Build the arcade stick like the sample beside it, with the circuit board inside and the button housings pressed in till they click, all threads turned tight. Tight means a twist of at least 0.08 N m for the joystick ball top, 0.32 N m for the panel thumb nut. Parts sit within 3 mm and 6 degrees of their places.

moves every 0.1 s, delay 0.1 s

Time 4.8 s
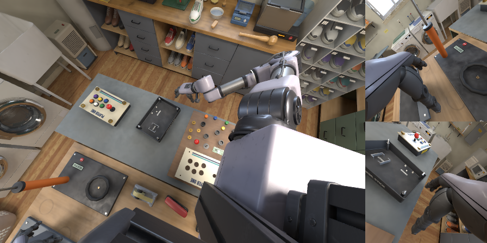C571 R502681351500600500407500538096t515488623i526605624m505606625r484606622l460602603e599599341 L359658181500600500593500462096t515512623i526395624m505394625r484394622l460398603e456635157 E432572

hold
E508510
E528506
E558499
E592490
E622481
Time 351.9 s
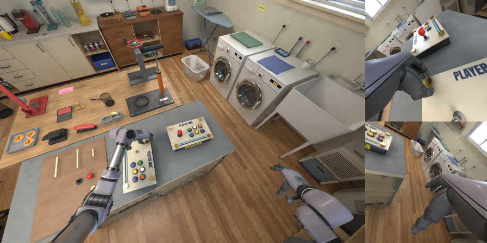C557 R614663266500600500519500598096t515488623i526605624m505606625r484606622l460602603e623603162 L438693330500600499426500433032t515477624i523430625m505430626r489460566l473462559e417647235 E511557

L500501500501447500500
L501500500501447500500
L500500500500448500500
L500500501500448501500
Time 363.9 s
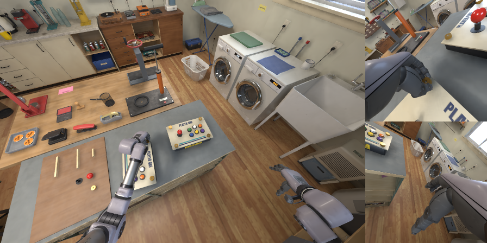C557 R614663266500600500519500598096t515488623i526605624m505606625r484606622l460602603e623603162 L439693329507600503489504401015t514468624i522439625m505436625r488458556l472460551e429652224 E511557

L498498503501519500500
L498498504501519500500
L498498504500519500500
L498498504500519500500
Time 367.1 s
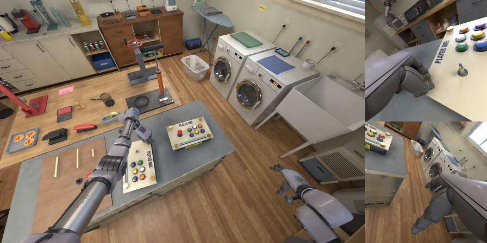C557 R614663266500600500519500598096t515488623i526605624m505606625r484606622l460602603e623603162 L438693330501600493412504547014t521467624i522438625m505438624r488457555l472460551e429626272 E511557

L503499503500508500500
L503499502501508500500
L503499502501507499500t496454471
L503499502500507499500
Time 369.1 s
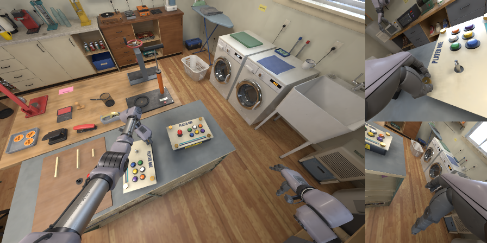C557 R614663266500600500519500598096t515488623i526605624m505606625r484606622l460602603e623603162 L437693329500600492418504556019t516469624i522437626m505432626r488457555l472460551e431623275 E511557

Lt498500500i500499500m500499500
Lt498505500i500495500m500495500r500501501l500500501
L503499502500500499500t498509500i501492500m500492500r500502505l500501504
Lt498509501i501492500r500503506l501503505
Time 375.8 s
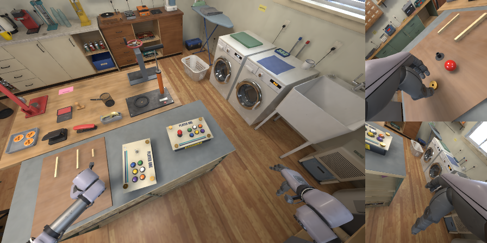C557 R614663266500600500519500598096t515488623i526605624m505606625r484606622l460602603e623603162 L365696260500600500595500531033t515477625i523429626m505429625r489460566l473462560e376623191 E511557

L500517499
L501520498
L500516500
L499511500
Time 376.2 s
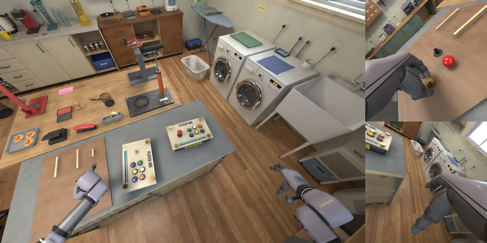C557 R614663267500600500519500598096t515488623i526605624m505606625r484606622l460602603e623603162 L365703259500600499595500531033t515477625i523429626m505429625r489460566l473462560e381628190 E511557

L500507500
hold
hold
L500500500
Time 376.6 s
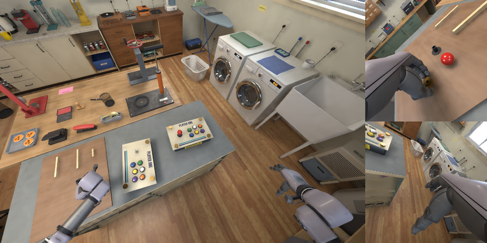C557 R614663266500600500519500598096t515488623i526605624m505606625r484606622l460602603e623603162 L365705260500600500595500531033t515477625i523429626m505429625r489460566l473462560e384630190 E511557

hold
Lt500497500i500503500m500502500
L500500500500499500500t500494500i499506500m500505500
L500500500500498500500t500494500i499506500m500505500
Lt500494500i499507500m500505500
L500500500500498500500t500495500i499507500m500505500
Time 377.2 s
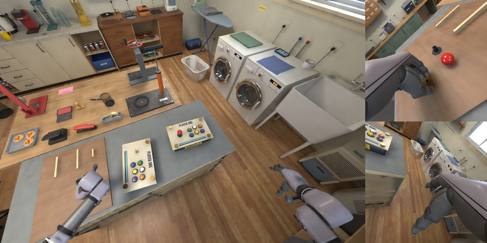C557 R614663267500600500519500598096t515488623i526605624m505606625r484606622l460602603e623603162 L365705259500600500594500533023t515472625i522435626m505435625r489460566l473462560e384631190 E511557

Lt501500500i500502500m500505500
L500501500500499500500t501497499i500503499m500501500
L500501500500499500500t501489497i499507497m500503498r500500499l500500499
L500500500500498500500t501480494i499511497m500505497r500500497l500500497
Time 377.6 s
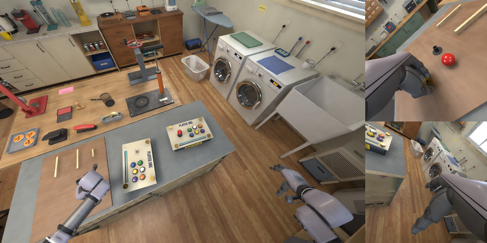C557 R614663266500600500519500598096t515488623i526605624m505606625r484606622l460602603e623603162 L365705259500600500594500535021t515473625i522437626m505437626r489460566l473462560e384631190 E511557

L500500500500498500500t502476492i499513496m500508496
Lt503477493r500500497
L500500500500499500500m500509496r500500497l500500498
L500498501500498500500i499513496l500500498
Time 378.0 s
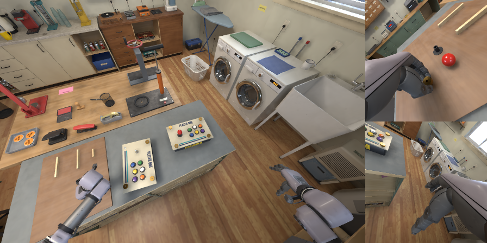C557 R614663266500600500519500598096t515488623i526605624m505606625r484606622l460602603e623603162 L365705259500600500593500537019t514471624i522437626m505437625r489460563l473462557e384631191 E511557

L502490503r500500497l500500498
L505480507r500499497l500500498
L512477519
L520480533r500499498l500499498
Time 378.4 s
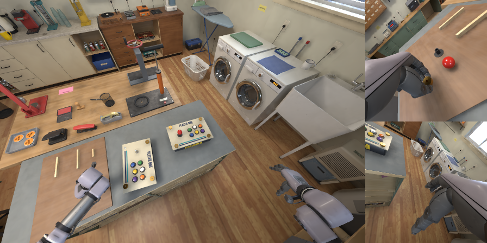C557 R614663266500600500519500598096t515488623i526605624m505606625r484606622l460602603e623603162 L367700261500600500592500538018t514471624i522437626m505437625r488459559l473462554e382630192 E511557

L527486543
L527489544500499500500m500508497r500499498l500499498
L528490545
L527490545
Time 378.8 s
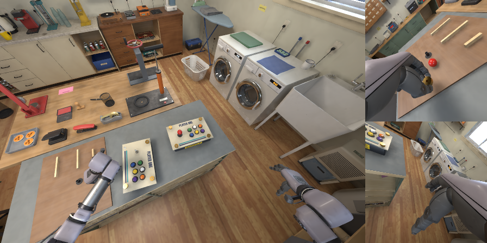C557 R614663266500600500519500598096t515488623i526605624m505606625r484606622l460602603e623603162 L377694279500600500592500539018t514471624i522437626m505437625r488458557l473461552e394641205 E511557

L528490545t503479493r500499499l500499499
L528489546
L528490545
L527490544500499501500
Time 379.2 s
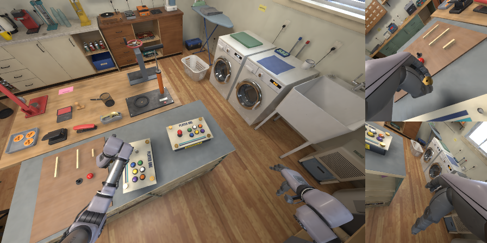C557 R614663266500600500519500598096t515488623i526605624m505606625r484606622l460602603e623603162 L389690298500600500592500539018t514470624i522437626m505437625r488457556l472460551e412648224 E511557

L526491542
L524492539
L518498529501500500500
L513504520
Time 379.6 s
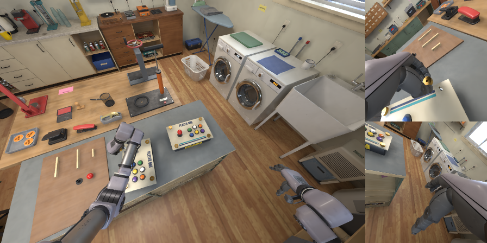C557 R614663266500600500519500598096t515488623i526605624m505606625r484606622l460602603e623603162 L400686316500600499592501540018t514470624i522437626m505437625r488457555l472460551e427646243 E511557

L506505509
hold
hold
hold
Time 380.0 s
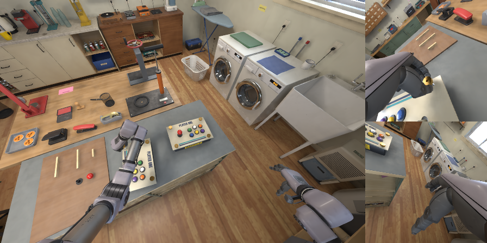C557 R614663266500600500519500598096t515488623i526605624m505606625r484606622l460602603e623603162 L402687319500600500592500540018t514470624i522437626m505437625r488457555l472460551e431644248 E511557

hold
L499502500
L499504501
L499506501
L499505501
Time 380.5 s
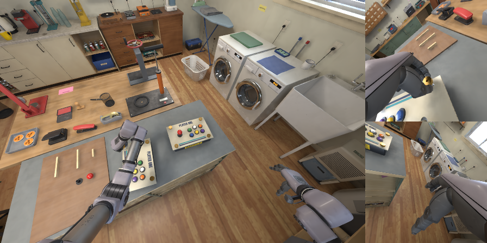C557 R614663266500600500519500598096t515488623i526605624m505606625r484606622l460602603e623603162 L402688319500600500592500540018t514470624i522437626m505437625r488457555l472460551e431644248 E511557

L500504500
L500503500
L500503500
L500502500
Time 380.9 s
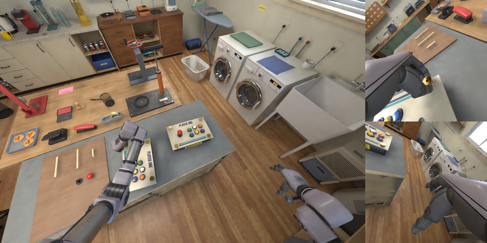C557 R614663266500600500519500598096t515488623i526605624m505606625r484606622l460602603e623603162 L402690320500600500592500540018t514470624i522437626m505437625r488457555l472460551e431644248 E511557

L500502500
L500504500
L500505500
L500505500
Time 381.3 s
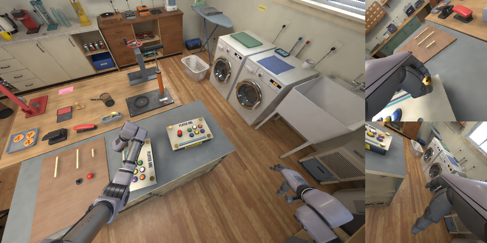C557 R614663266500600500519500598096t515488623i526605624m505606625r484606622l460602603e623603162 L401691320500600500592500540018t514470624i522437626m505437625r488457555l472460551e431644248 E511557

hold
hold
L500500500500508500500
L500500499500518499500t505473490i499517494m500511495
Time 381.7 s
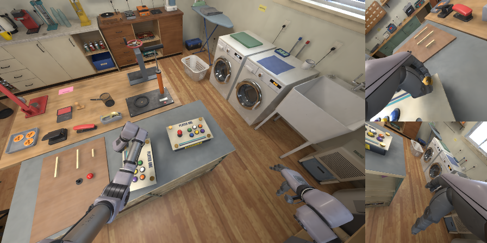C557 R614663266500600500519500598096t515488623i526605624m505606625r484606622l460602603e623603162 L402693320500600500592500540019t514471624i522437626m505437625r488457555l472460551e431644248 E511557

L500500499500533499500t505471489i499518494m500512495
L500500500500547500500
L500500500500554500500t504473490i499517494m500510496l500499500
L500500500501556500500t503475491i499516494m500508496
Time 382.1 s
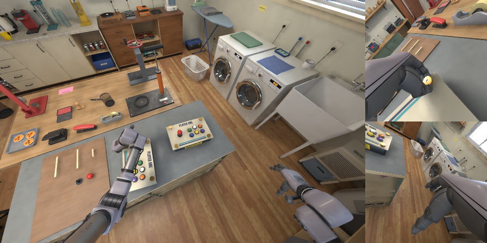C557 R614663266500600500519500598096t515488623i526605624m505606625r484606622l460602603e623603162 L402693319500600500600500497018t515470624i522437626m505438625r488457555l472460551e428649236 E511557

L500500500501556500500t503474490i499517494m500509496
L501500501501554500500t504471488i498518493m500510495
L501500501500555500500t504471489
L501499500500555500500t504471489
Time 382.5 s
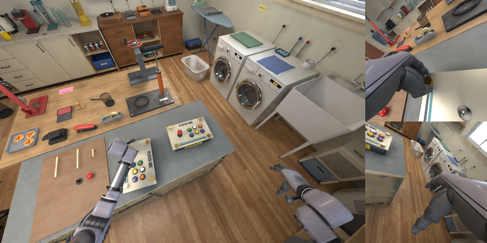C557 R614663266500600500519500598096t515488623i526605624m505606625r484606622l460602603e623603162 L401693319500600500566500425017t515470624i522437626m505438625r488457555l472459551e414649219 E511557

L501499500500555499500
L501500500500555499500
L500500500500555499500
L501500500500552499500
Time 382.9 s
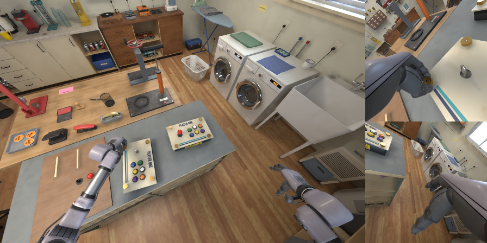C557 R614663266500600500519500598096t515488623i526605624m505606625r484606622l460602603e623603162 L401693319499600499491499400017t514470624i522437626m505438624r488457555l472459551e392639214 E511557

L500500500500552499500
L500500500499553499500
L501500500499554499500
L501500500500555500500
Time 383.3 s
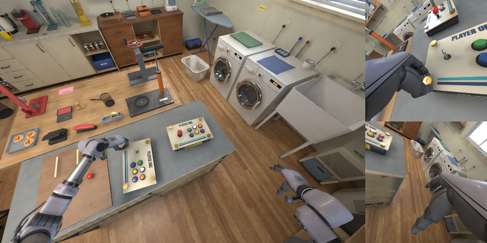C557 R614663266500600500519500598096t515488623i526605624m505606625r484606622l460602603e623603162 L401693319499600500419499441017t515470624i522437626m505438624r488457555l472459551e384630230 E511557

L501500500500556500500
L501500500499556500500
L500500500498557501500
L501500499498555501500
